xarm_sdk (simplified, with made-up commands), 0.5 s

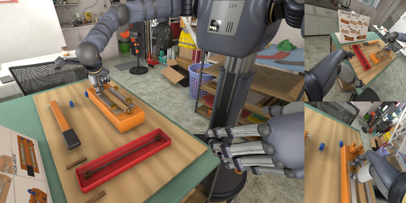R 561 -272 98, 0 0 -100, -51 -86 0, 18, tips 14 29 124, 24 63 125, 6 62 125, -10 42 56, -22 42 51. L 517 298 255, -36 -74 -57, -93 31 18, 96, tips 15 12 123, 21 -106 124, 4 -106 125, -13 -107 122, -28 -104 102. Base. Camera 766 371 441, -51 -67 -54, -78 63 -3
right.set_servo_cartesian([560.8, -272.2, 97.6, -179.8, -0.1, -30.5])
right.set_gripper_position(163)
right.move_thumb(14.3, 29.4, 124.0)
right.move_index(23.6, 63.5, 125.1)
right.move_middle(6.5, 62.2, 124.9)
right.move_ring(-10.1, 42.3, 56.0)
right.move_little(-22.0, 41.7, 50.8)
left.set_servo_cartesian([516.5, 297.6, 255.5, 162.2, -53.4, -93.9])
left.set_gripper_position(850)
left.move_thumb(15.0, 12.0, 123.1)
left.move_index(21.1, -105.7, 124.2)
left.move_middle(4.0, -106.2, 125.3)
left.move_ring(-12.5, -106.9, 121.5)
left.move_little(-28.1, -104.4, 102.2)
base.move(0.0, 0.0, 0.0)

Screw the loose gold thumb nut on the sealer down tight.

right.set_servo_cartesian([562.1, -273.6, 98.6, -180.3, -0.2, -6.4])
right.set_gripper_position(191)
right.move_thumb(14.4, 27.6, 124.2)
right.move_index(23.6, 64.7, 125.2)
right.move_middle(6.9, 64.5, 125.0)
right.move_ring(-10.0, 41.5, 56.0)
right.move_little(-21.7, 41.7, 50.7)
left.set_servo_cartesian([517.0, 297.4, 255.4, 162.2, -53.4, -93.8])
